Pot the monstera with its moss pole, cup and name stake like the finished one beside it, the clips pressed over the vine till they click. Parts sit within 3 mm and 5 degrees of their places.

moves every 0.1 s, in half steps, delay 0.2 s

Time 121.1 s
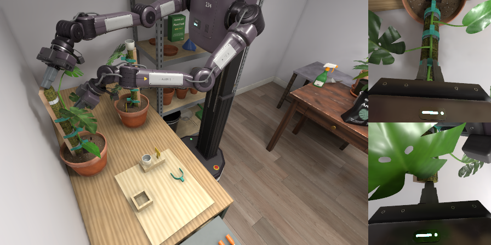C543 R392601392474561425595501468000e461569503 L403633398431567471538499407011e528604428

hold
L497504497
L508504502
L505504503
hold
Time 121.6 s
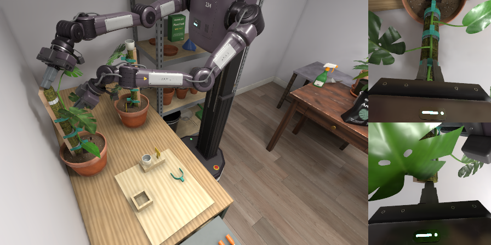C543 R393601392474561425595501468000e461569503 L403633398431567471538500408011e529605428

hold
hold
hold
hold
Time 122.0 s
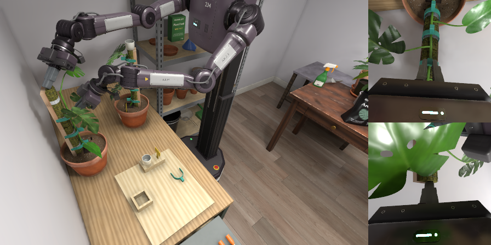C543 R393601392475562425595500469000e461569503 L404633398432567471539499408011e529605428

L500504500
hold
hold
L498504500500500500518
hold
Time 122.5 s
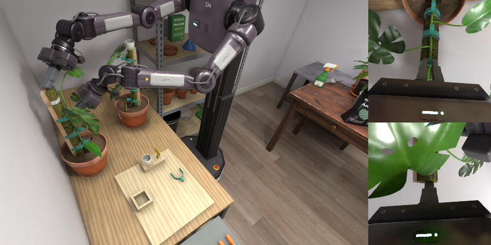C543 R393601392476562425595500469000e461569503 L404633398431567471539500408011e530605428

hold
L498502500
hold
hold
hold
